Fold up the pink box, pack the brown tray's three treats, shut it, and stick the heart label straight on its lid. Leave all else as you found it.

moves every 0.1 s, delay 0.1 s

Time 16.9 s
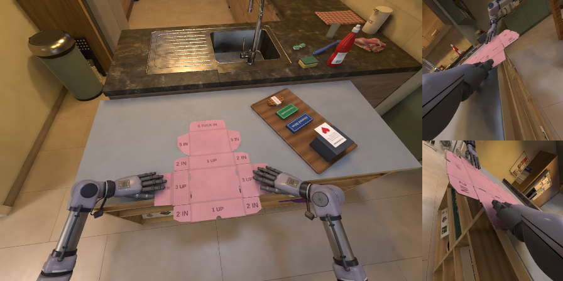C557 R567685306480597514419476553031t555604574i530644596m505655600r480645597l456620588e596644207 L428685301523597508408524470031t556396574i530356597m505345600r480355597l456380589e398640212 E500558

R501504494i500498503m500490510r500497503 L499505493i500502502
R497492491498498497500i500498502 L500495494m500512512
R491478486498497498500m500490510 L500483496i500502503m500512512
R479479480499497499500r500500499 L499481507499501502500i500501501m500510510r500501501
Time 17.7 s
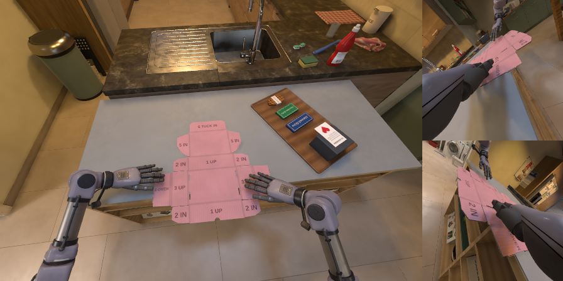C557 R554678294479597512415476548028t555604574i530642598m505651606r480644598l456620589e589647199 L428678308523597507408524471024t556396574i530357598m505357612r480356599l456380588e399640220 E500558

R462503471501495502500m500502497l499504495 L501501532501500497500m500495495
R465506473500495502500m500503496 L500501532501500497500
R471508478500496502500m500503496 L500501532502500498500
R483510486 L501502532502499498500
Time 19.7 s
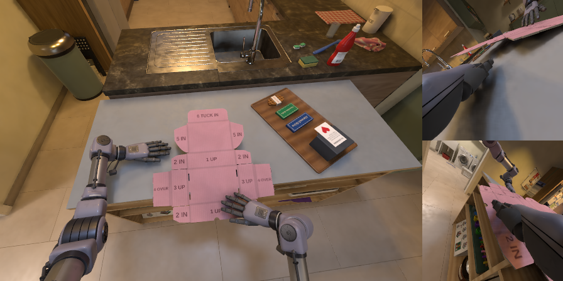C557 R533689278474596512412472539029t555604574i530643597m505652604r480645596l456622583e562652185 L430686340532594510410534471030t556396574i530357597m505347602r480356598l456380588e416630258 E500558

Rm500502495l500500501 L536500508500504500500
Rl500500501 L535500507500504500500
Rm500501497 L535500506500504500500
Rm500500501r500497505 L535499507500504500500
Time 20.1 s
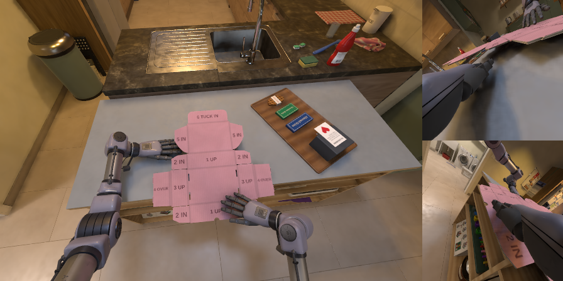C557 R533688278475596512412472539030t555604574i530643597m505653601r480645596l456622585e562652185 L445686343533594508409534476030t556396574i530357597m505347602r480356598l456380588e425630261 E500558

Rm500498503r500496505 L535499508501504500500
R500496501m500499502r500498503 L529500506500503500500
R500486500r500498502 L514500503
R497481508500499500500
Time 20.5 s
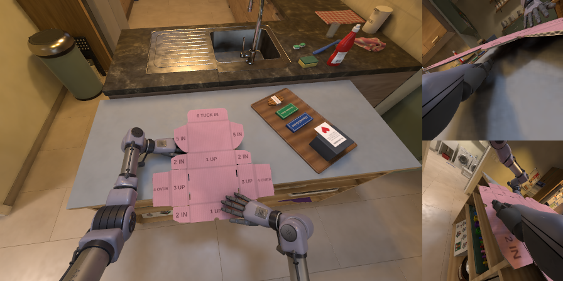C557 R533688278475596512412472539029t555604574i530643597m505653602r480644598l456622585e562652185 L460686346533594506408534482030t556396574i530357597m505347602r480356598l456380588e434628266 E500558

R492485522500498501500r500500499
R488491536500497502500r500501499
R486496544500497502500r500501499
R486502543501497502500r500501499
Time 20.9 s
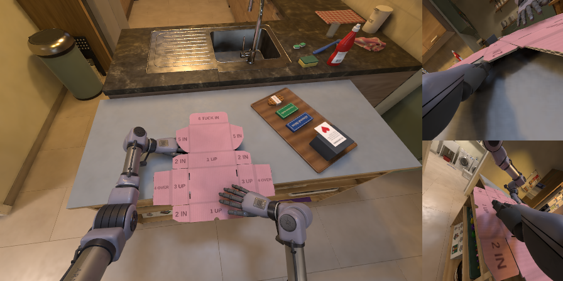C557 R530682286473596511412471537030t555604574i530643597m505653602r480644598l456622585e558654196 L460686346533594506408534482030t556396574i530357597m505347602r480356598l456380588e435628266 E500558

R488507537501497502500
R491511527 L500500499
R496515513
R499518502
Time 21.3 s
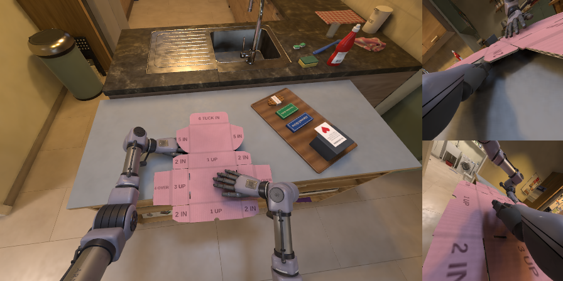C557 R524684302470595510411468533030t555604574i530643597m505653602r480646596l456622585e554654213 L460686346533594506408534482030t556396574i530357597m505347602r480356598l456380588e434628266 E500558

R500520498r500498503 Li500503503
R500519498i500500499r500498503 L504494500500501500500
Ri500499501r500496505 L512482499498502500500
Rt499501500i500497504 L517477494493502499500i500499498
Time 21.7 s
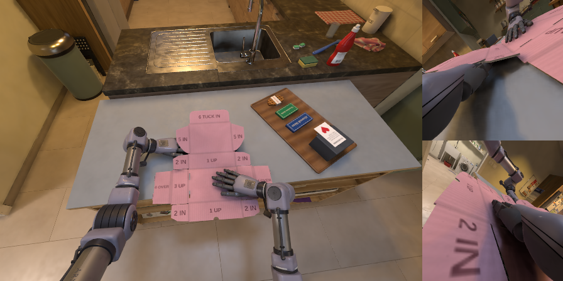C557 R524689304467593513412465532034t555604574i531647592m505658596r479649593l455623583e555654213 L461686346533594506408534482028t555396575i530360601m505347602r480356598l456380588e435628266 E500558

R501510496r501495507l501498503 L517480486488499497500i500497496
Rt500500501i499495506m500494507r501494507l501497504 L513486479484496496500t501500500
Rm500494508 L510488476482495495500
Rt499500500i499494507m500494508r501494507 L509489476482495495500t503500499
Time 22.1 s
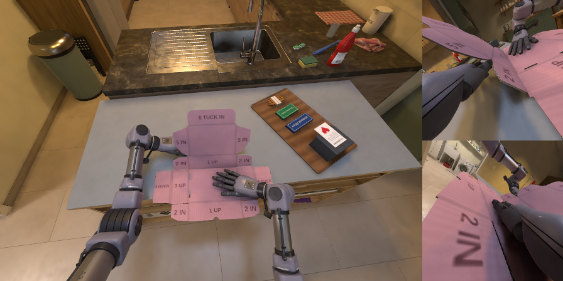C557 R524689304466593513413463532033t555604574i531647592m505658596r479649593l455624583e556654212 L466678342535593495408533478029t555396575i530358598m505347602r480356598l456380588e437631263 E500558

Ri499494507m500493509r501492509 L508490476483495496500t503501499
Rt501500500m500491510 L507490475483495496500
Rt501500500i499493508m500490511r501491510 L506490473483495496500t504501500
Rr501491510 L505490471484496497500t505502500
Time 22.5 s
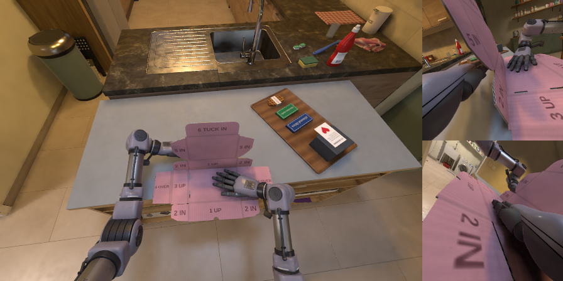C557 R524689304466593514413463532032t555604574i531646593m505657598r480647595l456622585e556654212 L471672330544585472414530459028t553395574i530357597m505347602r480356598l456380588e437636257 E500558

Ri499493508m500490511r501491510 L504490468486496497500t505502500
Rt501499500i499493508m500490511r501491510 L503492467488496498500t507502500
R501511495i499492509m500489511r501490510 L501496465490497499500t506502500
Rt499500500m500489512 L501500464493499499500t505502500l500501500
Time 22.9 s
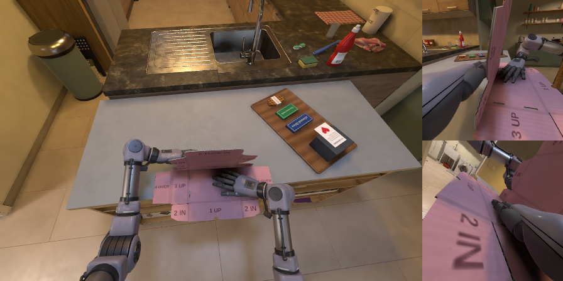C557 R524689304465593514413462532032t556604574i531645594m505656599r480646596l456622586e556654212 L473668317549576457418523448029t555396574i530357597m505347602r480356598l456380588e436643246 E500558

Ri499491509m500489512r501490510 L500505464497500500500t505502500
Ri499491509m500489512 L499507472500500501500
L499505485l499496495
Ri499491509m500489511l500499500
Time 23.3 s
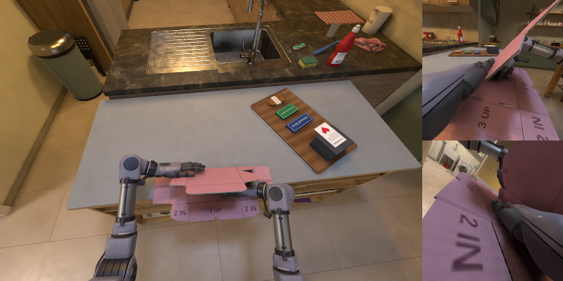C557 R523689304465592514413462532031t555604574i530644596m505655600r480645597l456621586e556654212 L474669303549574454419520445030t559397574i530357597m505347602r480356598l457382591e434649233 E500558

Ri499491510 L500500499t500501500
Rm500489511l500500499 Lt499500500
Rm500488511 Lt498499500
Rm500488512
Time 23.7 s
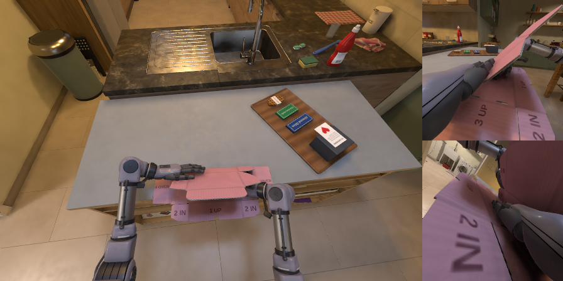C557 R523689304465592514413462532030t555604574i530644596m505654601r480645597l456620586e556654212 L474669302549574454419520445031t559398574i530357597m505347602r480356598l456380589e434649232 E500558

Rl500501499 L500499509t499500500
Rm500488512r501491510l500502499 L501495529501500499500t497499500
Ri499490510m500487512l500501500 L500495544505502499500t497499500
L498503547511504501500
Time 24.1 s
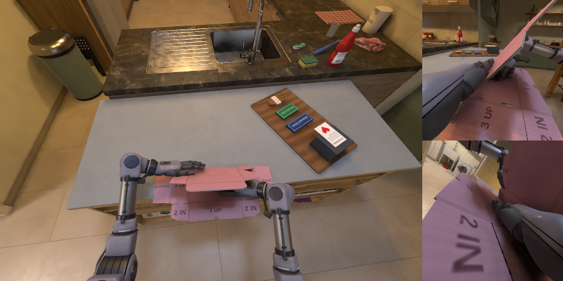C557 R523689304464592514413462532030t555604574i530644596m505654601r480645597l456621585e556654212 L474669305550573454419520445030t558397574i530357597m505347602r480356598l456380588e435647238 E500558

Rm500487512r501492508 L497510540516505502500t498499500
Rm500487513r501492508 L496512533518505503500
L494512527518505504500t499500501
L492512523518505504500t501501501
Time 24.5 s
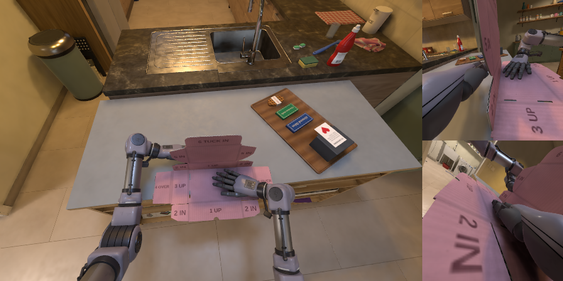C557 R523688304464592514413462532030t555604574i530643597m505653601r480644598l456622586e556654212 L472671327546583466415529456028t554395574i530357597m505347602r480356598l456380588e437638255 E500558

L484512521517505504500
Rr501492507 L471511518516504505500
L460508513513502504500
L452505507509500504500t501500499
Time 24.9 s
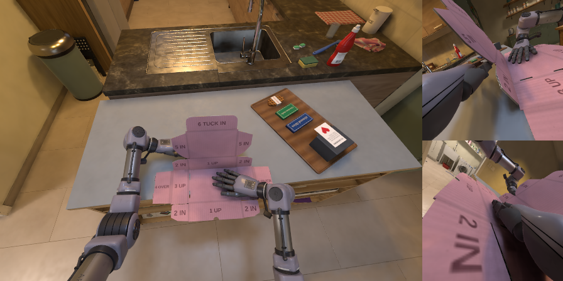C557 R523688304464592514413462532030t555604574i530643597m505654602r480644598l456622586e556654212 L464676338538591485410533471029t554396575i530357597m505347602r480356598l456380588e435632261 E500558

Rr501492508 L448502499505499504500
Rr501491509 L450499488502498503500
R503506494 L453498478499498502500
R503493494 L458497470497497502500
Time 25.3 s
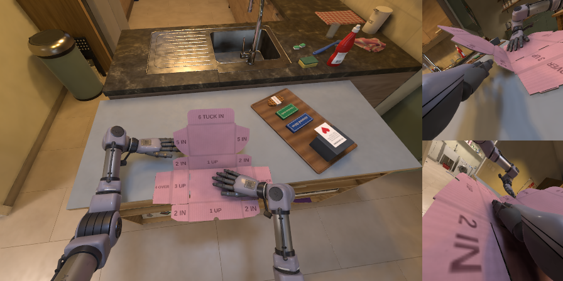C557 R523688304464592514413462531030t555604574i530643597m505654602r480644598l456622586e556654212 L445677339534594494409531473029t555396574i530357597m505347602r480356598l456380588e422630260 E500558

R505484490496500494500 L469495462496496503500
R508482481498500497500i499494505m500490508 L489495453496497503500
R513486469500501500500i500504496m500496503r499505496 L503496448496497502500
R517495458501502503500i501508492m500507494r499508493 L510496446496497502500
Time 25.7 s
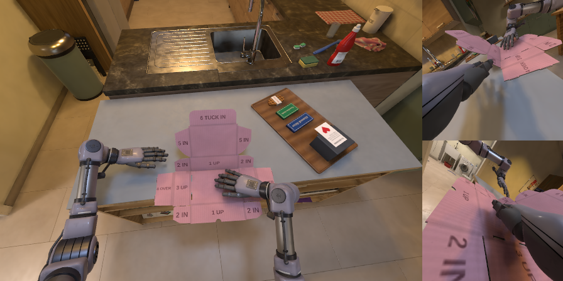C557 R525682300467594512412465533019t555604574i529634606m505641614r481635606l456622586e556654210 L429674322530595492409526467029t555396574i530357597m505347602r480356598l456380588e408636243 E500558

R519502451502502504500i501508492m500509492r499507492 L516496448496498502500
R519504449502501505500m500510491 L524498455
R519504450502501506500i500502498m500507493r500502498 L533501470501502500500
R520504449502502506500 L544505491506505499500
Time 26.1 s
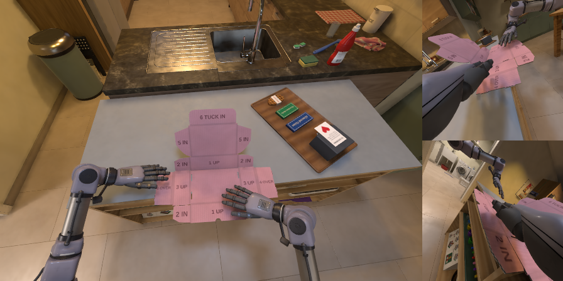C557 R533681281463591515415460534027t555604574i530642598m505650606r480643598l456622586e573651188 L435673300527596488409521463029t555396574i530357597m505347602r480356598l456380588e401641220 E500558

R520505450502502506500 L550509507509507498500
R520506450503502506500 L552510515510508498500
R511515459503501509500 L552510516510508498500l500501500
R495531479505499512500 L550509515510508499500
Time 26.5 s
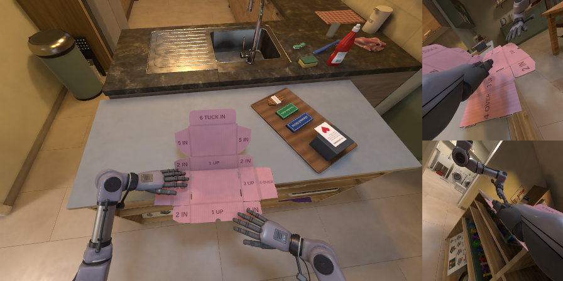C557 R541683259455587520420451535030t555604574i530643597m505654602r480645598l456622586e600632167 L456676301528596497407526475029t555396574i530357597m505347602r480356598l456380588e422650220 E500558

R481543495506498515500 L541511515509507499500l500501500
R474545504506498517500 L527515511506505499500l499496495
R477537506505498514500 L515519505
R487519504503498507500 L507520502502501500500
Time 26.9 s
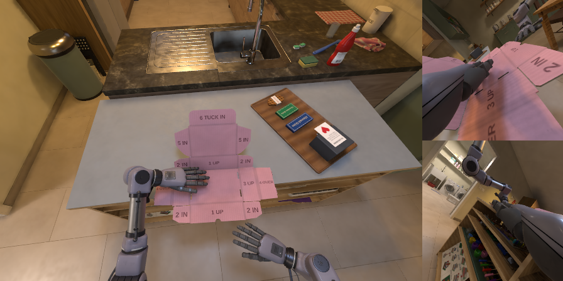C557 R535699254438574526432433529030t555604574i530643597m505654602r480645598l456622586e590638168 L474681307530595506406531488029t555396574i530357597m505347602r480356598l457382591e444652225 E500558

L502519500501500500500
L500518499
L499517498r500501501l500498497
L499514498i500502502m500503503r500501502
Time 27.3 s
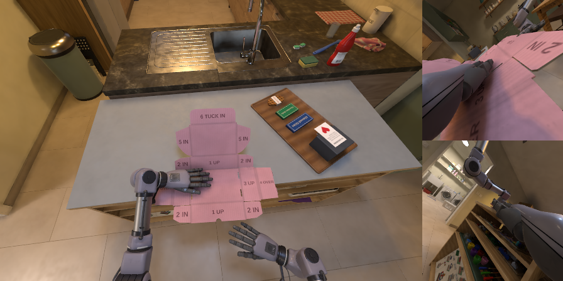C557 R532704255433569527436428526030t555604574i530643597m505654602r480645598l456622586e585642172 L476688308532594508406533490032t555396574i531354593m505344598r480354595l456378586e445652225 E500558

Lt499500501i499504506m500503504r500501502
Li499505507r500502503l500500499
Ll501503502
Lt500500501i499504505m500505506r500504505l500501499
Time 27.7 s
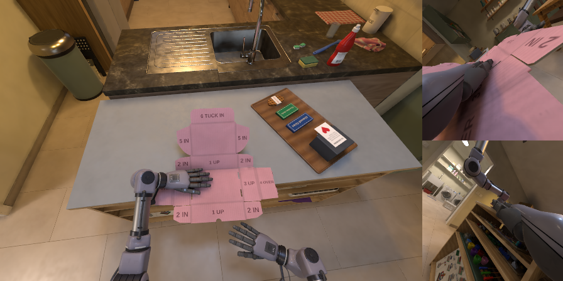C557 R531704255433569527436428526030t555604574i530643597m505654602r480645598l456622586e585642172 L477689308535593508407536490033t555396574i531353593m505343597r480353595l456377585e444652225 E500558

Li499505506m500506507l500501499
R501500498 Li499505507m500506508r501504505l500500498
Lt501501501i499506507m500506508l500500497
Lm500507509r501505505l500499497
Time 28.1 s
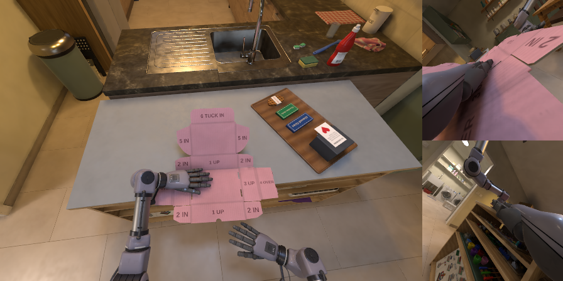C557 R532704255433569527436428526030t555604574i530643597m505654602r480645598l456622586e585642172 L477689308535593509407536490032t555396574i531354593m505344598r480353596l456378585e444652225 E500558

Li499506507m500508509l500500497
Li499508509m500509510l500500499
Ll501503505
Li499509510l501503505
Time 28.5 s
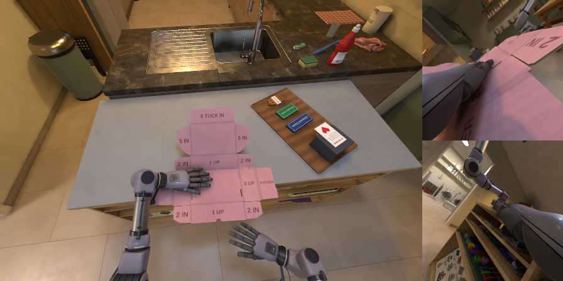C557 R532704255433570527436428526030t555604574i530643597m505654602r480645598l456622586e585642172 L477689308536593508407537490032t555396575i531354594m505344599r480354596l455377582e443652225 E500558

Ll501503505
Ll501503505
hold
hold
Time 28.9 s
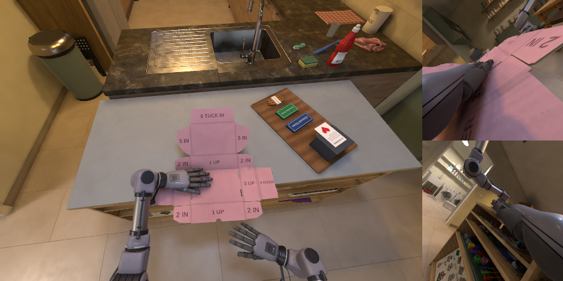C557 R532704255433570527436428526030t555604574i530643597m505654602r480645598l456622586e585642172 L477689308536593508408537490032t555396575i531355595m505344600r480355596l456378586e443652225 E500558

Ll502508508
hold
hold
hold
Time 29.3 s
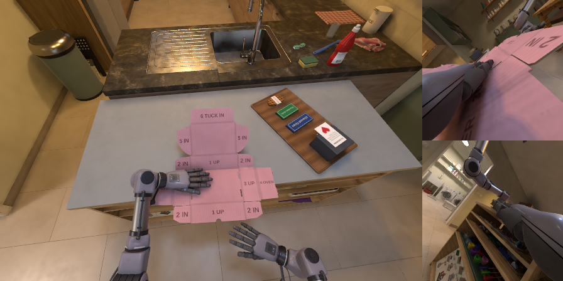C557 R532704255433570527436428526030t555604574i530643597m505654602r480645598l456622586e585642172 L477688308536593509408537490031t555396575i531355595m505345600r480355597l456380588e443652225 E500558

hold
R485498506500501500500
R471497514500502500500
R465497517500503500500
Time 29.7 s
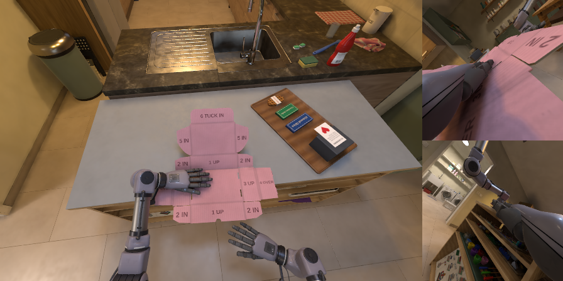C557 R529703256433570527436428526030t555604574i530643597m505654602r480645598l456622586e582643172 L477688308536593510408537491031t556396575i530355595m505345601r480356597l456380589e443652225 E500558

R468495516500503500500
R476488513498502499500
R486480509496501498500
R496473504493500496500
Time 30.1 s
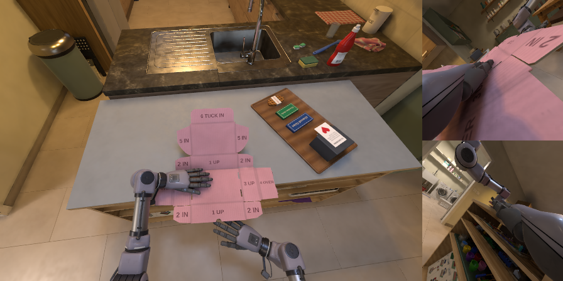C557 R517701263434569530437428529030t555604574i530643597m505654602r480645598l456622586e567647173 L477688308536593510408537491031t556396575i530355595m505345601r480356597l456380588e443652225 E500558

R502469501491499495500
R505468501490499494500
R507467504489498492500r500502498l500501499 L497513497
R509469509491498490500m500502497r500503496l499502497
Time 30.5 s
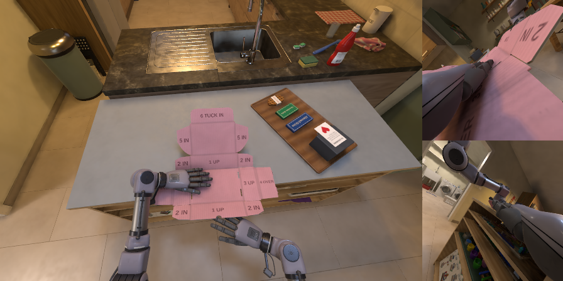C557 R516689264441578518431439538029t555604574i530643597m505652604r480640603l456619589e563647171 L477688308536593509408537490031t555396575i530355595m505345601r480356598l456381589e443652225 E500558

R510472516495498488500m500501499l499504496
R510479523498496486500r500504495
R509486526499496486500m500499501r499505493l498508492
R505491519500498491500m500499501r500503496l498510489
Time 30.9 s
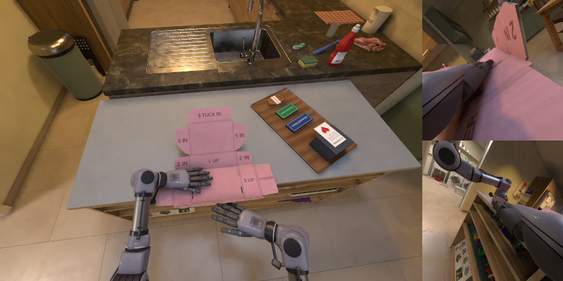C557 R521679269456590506419458541030t555604574i530643597m505654601r480643599l458613595e557650179 L477688309536593509408537488031t555396575i530355595m505345601r480356598l456381589e443652225 E500558

R500496505r500501500l498510488
R496503490501501505500r500499502l498507491
R492507480502503512500l499505493
R490513477503503514500l499504494
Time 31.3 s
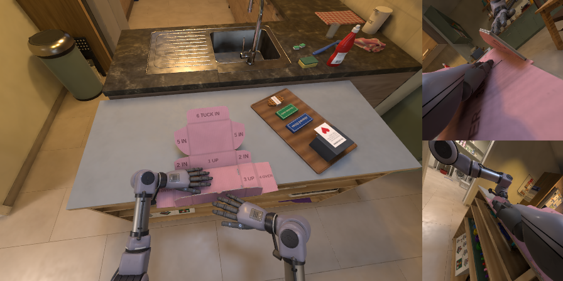C557 R522677272460592507417461540029t555604574i530643597m505653602r480645597l455623583e555651182 L477688309535593510408536489031t555396575i530355595m505345600r480356597l456381589e444652224 E500558

R491517479503502513500l500502497
R504519481503502510500l500500501
R519518481502502507500
R531513482501501504500l501497504
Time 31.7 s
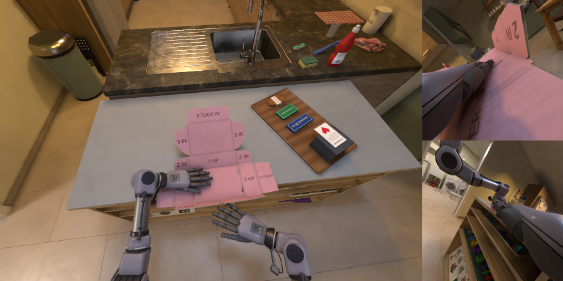C557 R520683264445582513427445541029t555604574i530643597m505653602r480644598l455627579e566647171 L477688309535593510408536489031t555396575i530355595m505345600r480356597l456381589e444652224 E500558

R534508485l501496505
R523505490
R506502495
hold
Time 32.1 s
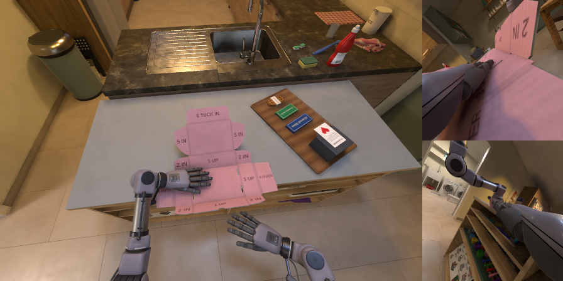C557 R532687259442580514430442541029t555604574i530643597m505653602r480644598l456623584e588639168 L477688309536593510408537489031t555396575i530355595m505345600r480356597l456381589e443652224 E500558

Rl500500501
hold
hold
R499501497l500500499
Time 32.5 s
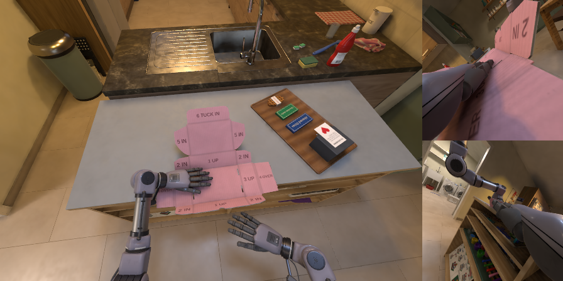C557 R532687259442580514430442541029t555604574i530643597m505653602r480644598l456623585e588639168 L477688309535593510408536489031t555396575i530355595m505345600r480356597l456381589e444652224 E500558

R498501496l500501498
hold
R499501497l500501498
hold
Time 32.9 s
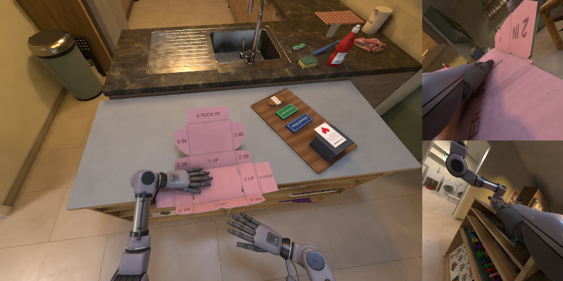C557 R531687258442580514430442541029t555604574i530643597m505653602r480644598l456621587e588639168 L477688309535593510408536489031t556396575i530355595m505345600r480356597l456381589e444652224 E500558

hold
R512495501493498499500l500502498
R526490504485496498500
R533488507482496497500l500502497
R530489506483497497500l500502498
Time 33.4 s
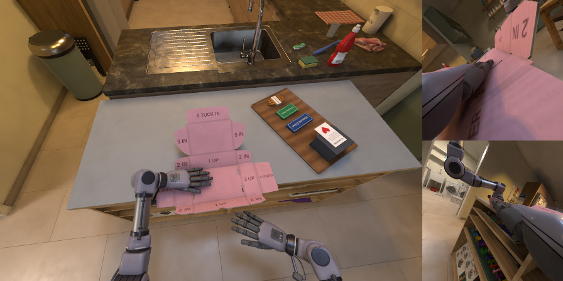C557 R537685259443582503427448544029t555604574i530643597m505653602r480644598l456622586e596637172 L477688309535593510408536489031t555396575i530355595m505345600r480355597l456381589e444652224 E500558

R529490506483497498500
R531490506482496498500l500501499
R531489506482496497500l500501498
R530490505482496497500
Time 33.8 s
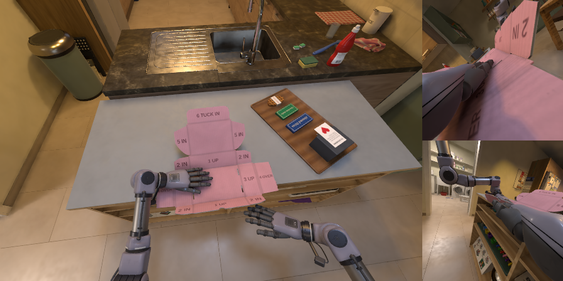C557 R551680262447582479423463552029t555604574i530643597m505653602r480644598l456622585e612631185 L477688309535593510408536489031t555396575i530355595m505345600r480356597l456381589e444652224 E500558

R530490506482496497500
R528489507483496497500l500501499
R520486511484499498500
R509482516484501498500
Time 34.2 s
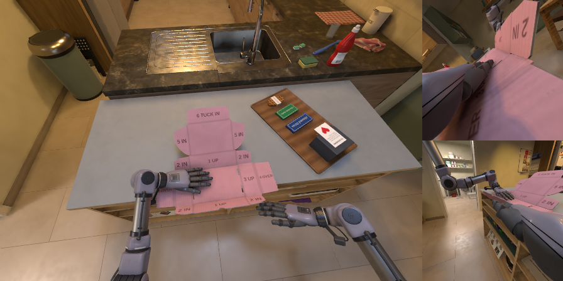C557 R564675265452575455419482555029t555604574i530643597m505653602r480644598l456621587e618627197 L477688309535593510408536489031t555396575i530355595m505345600r480356597l456381589e444652224 E500558

R500480520484501499500l500502498
R494481523485502500500
R488483523486502500500
R483485520488501500500
